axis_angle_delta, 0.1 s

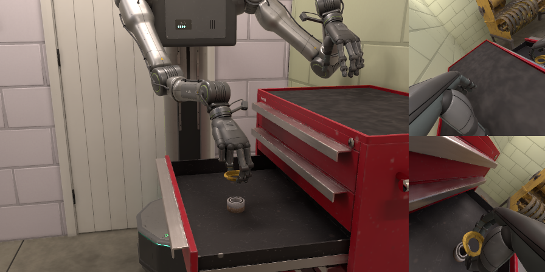R 774 -11 113, 0 1 -100, 99 17 0, 56, tips 18 17 148, 28 90 149, 7 91 149, -11 49 69, -26 48 61. L 595 386 379, 0 0 -100, -100 0 0, 114, tips 18 13 147, 25 -124 148, 5 -124 149, -15 -125 145, -33 -123 122. Camera 1734 -317 501, -94 21 -26, 22 98 -1

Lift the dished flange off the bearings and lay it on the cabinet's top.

right position: 0.0 -0.1 1.8; rotation: -0.43 0.89 0.17 0.3; gripper: 4.1; thumb: 0.0 1.2 -0.1; index: -0.1 -0.5 0.0; middle: 0.0 -0.6 -0.1; ring: -0.1 0.1 -0.2; little: 0.0 0.0 -0.1
left position: 0.0 0.0 0.0; rotation: 0.63 -0.67 -0.40 0.1
